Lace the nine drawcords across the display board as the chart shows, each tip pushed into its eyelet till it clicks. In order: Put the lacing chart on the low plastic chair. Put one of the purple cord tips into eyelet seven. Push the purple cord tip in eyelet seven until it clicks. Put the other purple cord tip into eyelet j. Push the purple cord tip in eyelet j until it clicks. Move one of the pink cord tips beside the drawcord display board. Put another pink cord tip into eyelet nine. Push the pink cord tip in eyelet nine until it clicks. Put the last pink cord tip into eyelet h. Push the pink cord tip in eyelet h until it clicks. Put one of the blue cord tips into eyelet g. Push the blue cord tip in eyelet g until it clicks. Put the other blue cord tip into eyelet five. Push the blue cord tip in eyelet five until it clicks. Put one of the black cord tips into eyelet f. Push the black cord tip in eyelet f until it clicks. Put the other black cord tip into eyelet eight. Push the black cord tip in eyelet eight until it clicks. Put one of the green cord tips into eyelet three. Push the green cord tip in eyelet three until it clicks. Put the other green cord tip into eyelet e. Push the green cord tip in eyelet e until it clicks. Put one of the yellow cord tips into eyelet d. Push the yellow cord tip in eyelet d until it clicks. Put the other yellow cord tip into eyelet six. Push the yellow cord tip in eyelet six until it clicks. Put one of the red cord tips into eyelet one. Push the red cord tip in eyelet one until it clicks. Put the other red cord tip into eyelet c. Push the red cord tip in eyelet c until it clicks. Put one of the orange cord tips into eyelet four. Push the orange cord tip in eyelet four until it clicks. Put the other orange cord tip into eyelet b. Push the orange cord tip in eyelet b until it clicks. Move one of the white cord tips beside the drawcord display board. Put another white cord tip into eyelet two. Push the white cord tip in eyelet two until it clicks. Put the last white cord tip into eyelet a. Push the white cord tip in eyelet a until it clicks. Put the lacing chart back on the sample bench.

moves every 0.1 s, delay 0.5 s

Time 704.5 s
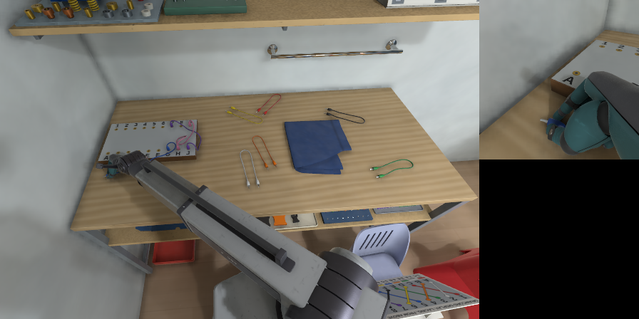C553 R369692372444579475463503593000t516540622i516562622m507533577r492529567l483531559e430648345 E495553

R501488502500502501500m500501502r500501502l501501504
R500487504501506502500m500501503
R500487506502509503500m500501503r500500502l501500504
R500489508503512504500
R500491509504514504500
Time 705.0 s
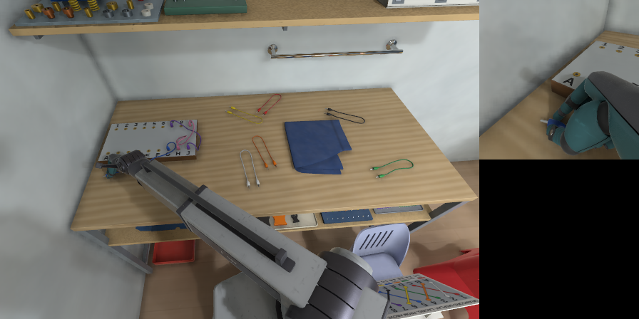C552 R369686376443579475464503593000t516540622i516562622m506533574r492529566l483530558e430641349 E495553

R500492509505515504500
R500493509505516504500
R499495510505516504500t501506498i500496499
R498496510506516504500t501507498i501495499m500500499r500500498l501500500
R499498509506515503500i501494499m500499498r500500497l500500499
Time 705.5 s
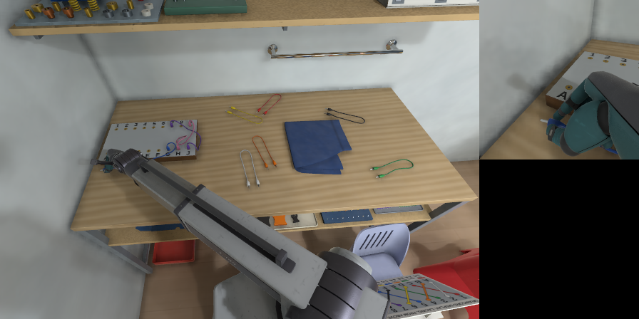C552 R369679379437576488479498598000t516540622i516563622m506534577r492529570l483531562e429638344 E495553

R499499508505514503500t501507498i501493499m500499497r500500496l501500498
R499500508505512502500m500499497
R500501506504509501500r500500496l501500499
R500503504503506501500t501508497m500500498
R500504503t501506498i500497499m501500500r499500498
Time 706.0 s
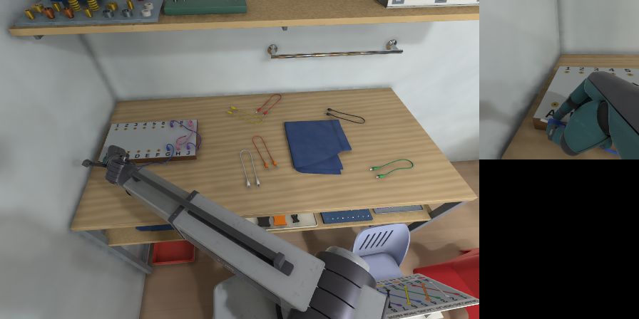C552 R368676385432572514508488599000t517541621i516563622m506534577r492529570l483531562e423641337 E495553

R500503502t501505498m500500502r499500500l500500502
R501501501500501500500m500500503r499500501l500500503
Rm500500503r500500502l500501504
R501500501
hold
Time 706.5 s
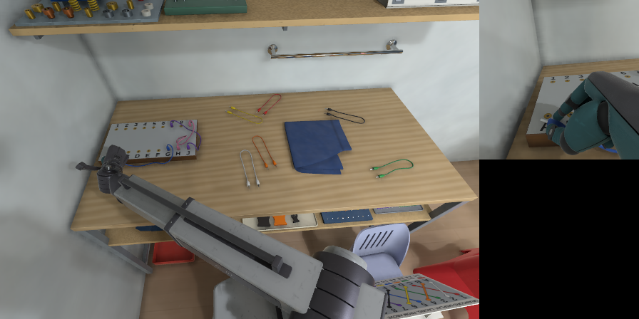C552 R367676389433568531525481595000t517540622i516562622m507533574r492529567l483531559e418644334 E495553

hold
R502504502
R502507503t500505498m500501502
R502507502499500499500
R501506502
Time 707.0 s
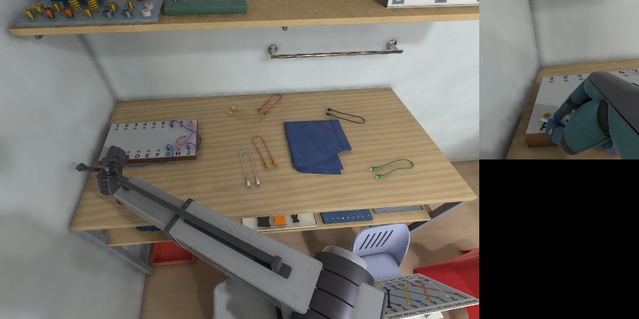C552 R367677389434568532526481595000t517540622i516563622m507533576r492529570l482531562e418645334 E495553

R501505502500500500500
R501505502
Rt498504499i500497499l501500502
R501503501t497503499m500500501r499500500
hold
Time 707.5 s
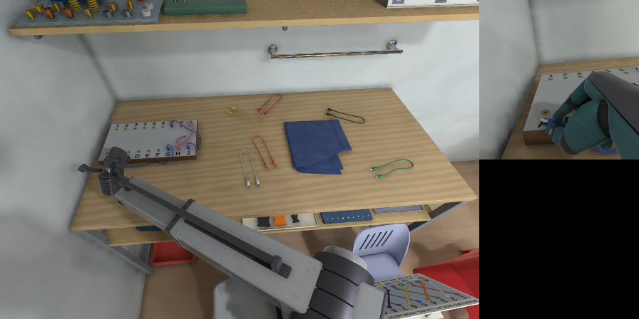C552 R368680389434569531526481595000t517540622i516563622m507534577r492529570l482531562e418647335 E495553

hold
R501501502t498505498i501494499m500500501r500501500
R501500502t498509497i501489498m500500499r500500498l501500500
R501498501t499511496i502487498m500499496r500499496l501500497
R500496501r500499496l501500496
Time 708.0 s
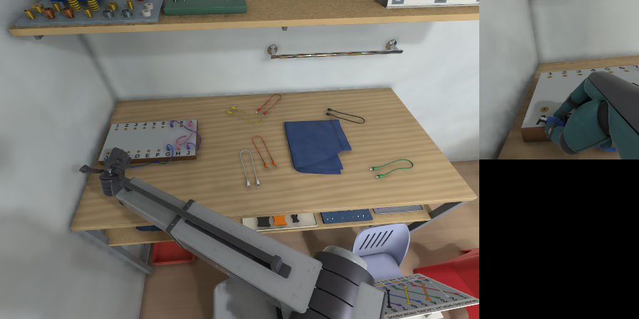C553 R367685386434568531525481595000t519541622i516564622m507534578r492529571l483531563e417652332 E495553

R500491501t499510496i502490498m500499496r500499496
R501485501t499507497i501495499m500499496r500500496l501500497
R503478504499498498500t499506497i500496499m500500498l501500500
R505472507498496495500m500500501r500501499l501500502
R506469511497495492500i500496499r500501501
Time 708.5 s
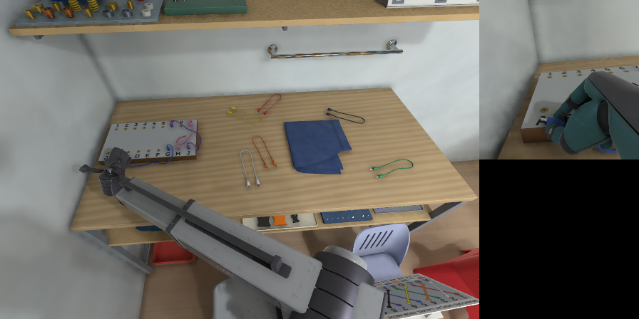C553 R368684386434568531525481595000t517540622i516562622m507533576r492529569l483531561e418652332 E495553

R507470514496494489500t500507498m500500503l501500503
R509472516496493488500
R509475515496492488500
R509477515497492487500
R509479516498491487500
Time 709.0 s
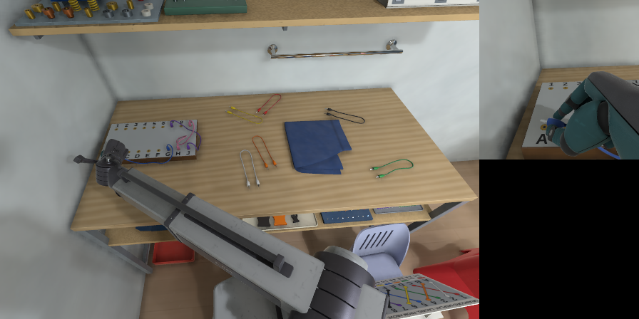C552 R370668392438574526520482596000t516539622i516563622m507533574r492529567l483531560e419634339 E495553

R510481516498491487500
R511482515498491487500
R512484515499492486500
R513486516500492486500
R515489516500491487500
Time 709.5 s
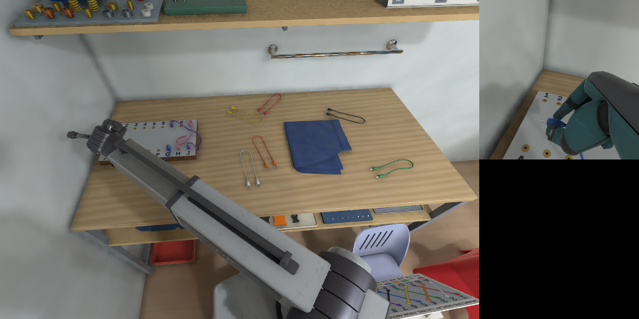C552 R374655400455588513501486599000t516540622i516563622m507533575r492530568l483531561e421615351 E495553

R517490516501491487500
R519493515501491486500
R520495515502491486500t501508497i500495499
R521496516502491486500t501507497i500496499
R523498515503491486500t501508497
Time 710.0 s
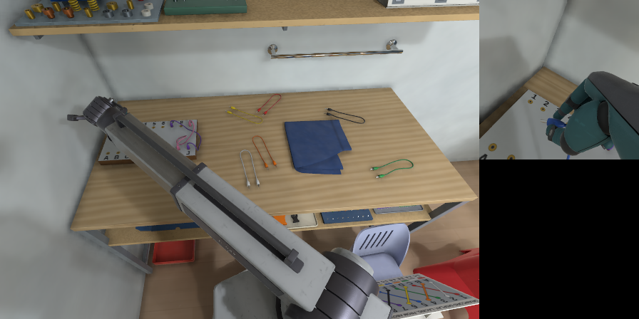C552 R382647407477597506482490598000t516540622i516563622m507533575r492530568l483531561e422603362 E495553

R525501515504491487500t501507498i500495499
R526504515504491487500t501507498i501492499
R525505515504491487500t501506498i501493499
R524506515505490487500t501507497i501492498m500500499r499500498l501500500
R523507515506490487500t500507497i500495499
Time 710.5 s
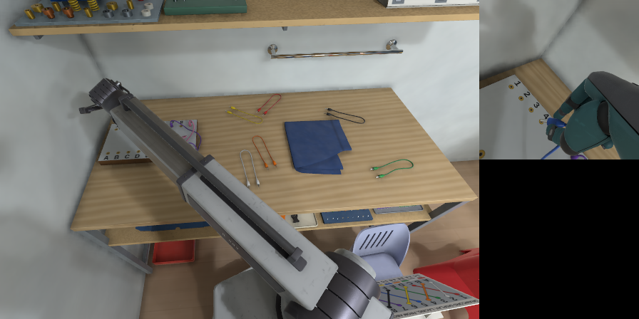C552 R394645415503600508462493592000t517541622i515564622m507533575r492530568l483531561e425598370 E495553

R520507514506490487500i501493499
R515508513507490487500t500509497i501492499m500500499r500500497l501500499
R511509513507490487500i502489498m500500497r500500496l501500498
R504510513508490488500t501511496
R496512513508490489500t501508497i501494499m500499497
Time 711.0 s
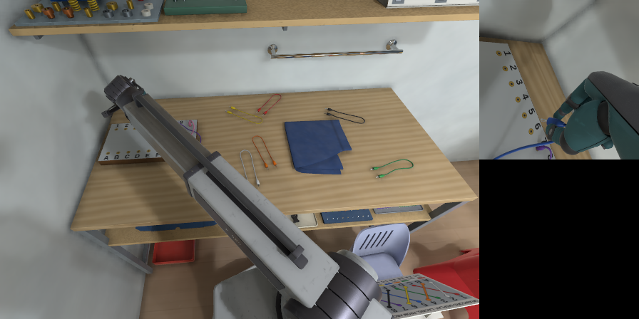C552 R408648424524595520445497583000t517540622i516563622m507533575r492530568l483531561e432601375 E495553

R486515512509489489500t501510496i500493499
R478518511509489489500t501511495i500492498
R476525509509490491500t501512495i501491498m500500499r500500498
R480531507508492493500t501513495i502489498l500500499
R488531505505495495500t501511495i502487497
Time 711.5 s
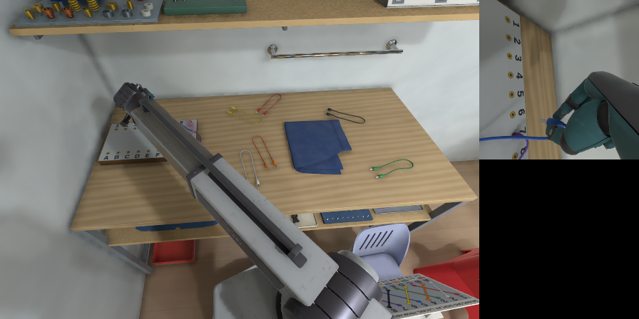C552 R411653431540583538429501571000t517540622i516562622m507533572r492529565l483530558e431609377 E495553

R494528503502497498500m500500499
R499521501t500509496i501490498
R501512500t500506498i501494499l501501501
R501506500t500505498i501495499m500500503r499500501l501501503
Rm500500504r499500502l501500504
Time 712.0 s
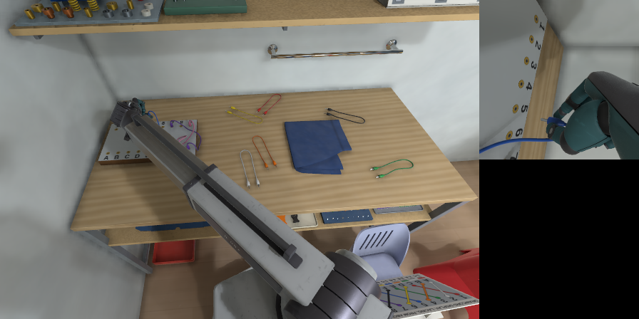C552 R401666437545569556419505559000t517541622i516563622m507533571r492529564l482530557e421625377 E495553

Ri500495499m500500505r499500503l501500504
hold
R501499500500500501500
R502500499502500503500
R502502498503500505500
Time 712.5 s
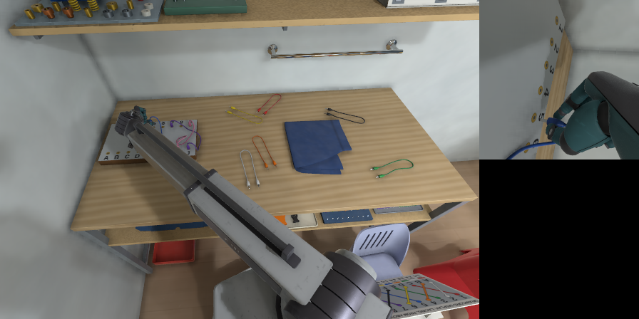C552 R400673437545569557419505558000t517540622i516563622m507533572r492529565l483531558e421631377 E495553

R502504499502500504500
R501505501
R501505501
R501504500
R501503500
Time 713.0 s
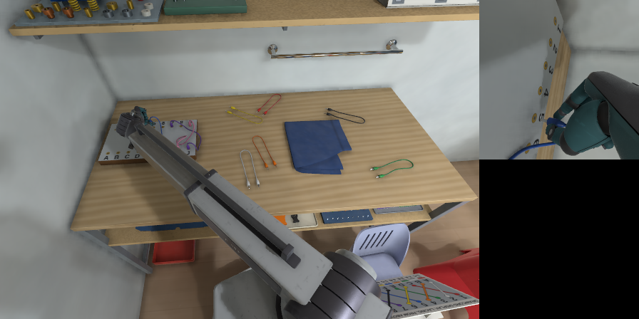C552 R401673436542569559418500558000t517540622i516563622m507533575r492529568l483531560e422632376 E495553

R501502501
R501501501
Rm500501502l501500502
hold
hold
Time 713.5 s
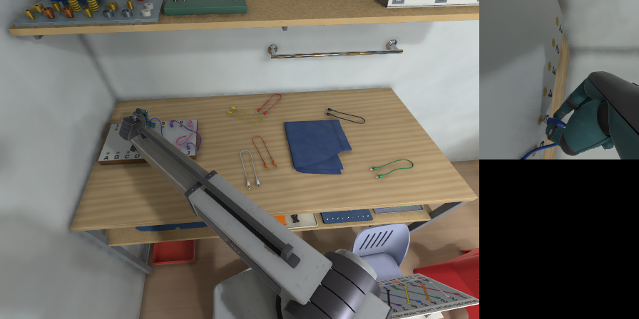C552 R401676436541569559418498558000t517540622i516563622m507533575r492529568l483531560e423635375 E495553

R501501500t500509497i501492499m500500499l501501500
Rt500510496i501491498m500499497r500500497l501501498
R501502500t501510496m500499496r500500496
R501503501m500499496r500500496l501500498
R501503501t501510496i501489498r500500496l501500498
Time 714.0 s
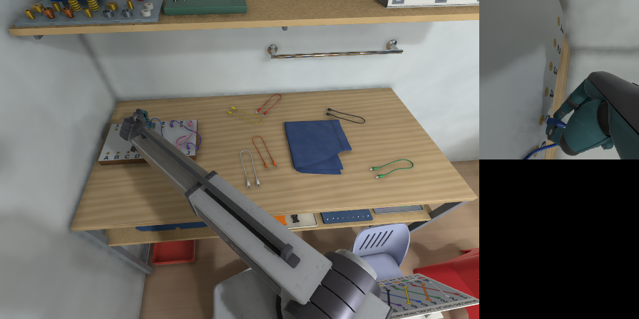C552 R401676436541569559418498558000t517540622i516563622m507533576r492529568l483530561e423635376 E495553

Rt502512495i502487497m500500498
R502503501t502514494i502484496m500500498
Rt503516493i503483495
Rt503518492i503481494
R501501501t503519491i504479494
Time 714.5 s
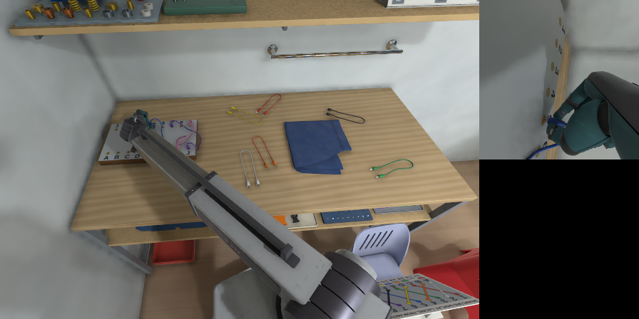C552 R401677436541569559418498558000t516541621i516564622m507532572r492529565l483531558e423636375 E495553

hold
hold
Ri502478493
Rt503521489i502475491
R501500501t503523488i503473490
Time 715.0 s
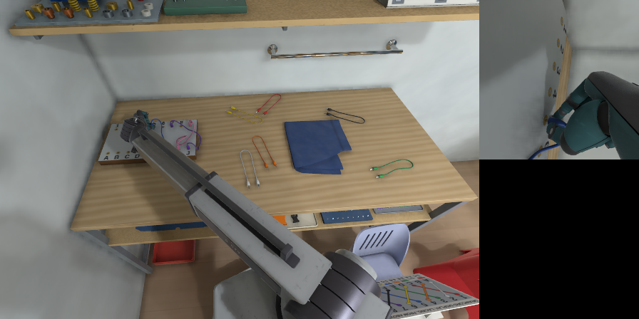C552 R401678436541569559418498558000t517542621i516563622m507533570r492529564l483531557e423636375 E495553

R501499501t502518492i502479494
Rt501506498i501493499r500500499
Rt500500499i501501500r500500501l500500501
Rt500500499r499500500l499500500
R501499500t500500499i501502500r499500500l501500500
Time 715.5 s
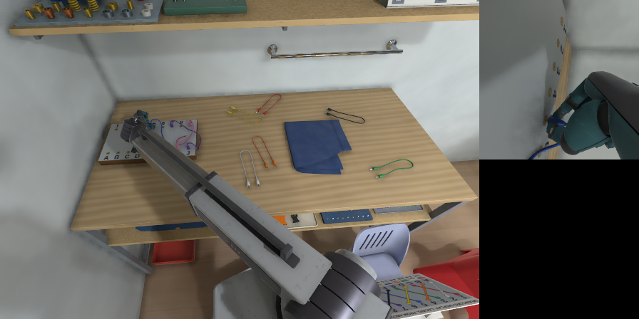C552 R401677436541569559418498558000t517542621i516563622m507533570r492529564l483531557e423636375 E495553

Ri500501500r500500499l501500500
R501499501t500498500i500503500l501500500
Rt500497500
hold
Rt499495500i499500500m500500503r500500503l500500502
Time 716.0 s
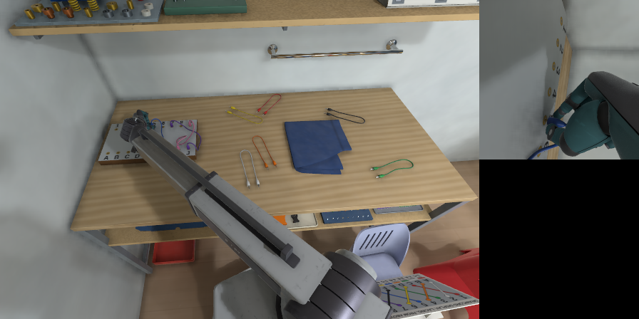C552 R401677436541569559418498558000t517540621i517565623m507533570r492529564l482531557e423636375 E495553

Rt498495501i499499500m499502511r500499506l501499506
R501497501499500500500t498495501i499498500m500501508r499501510l500500506
R500495502498500501500i500497500m500500508l500501510
R500494503498500501500m500501506r499501505
R500495503498500501500m499503507r500502505l500502507
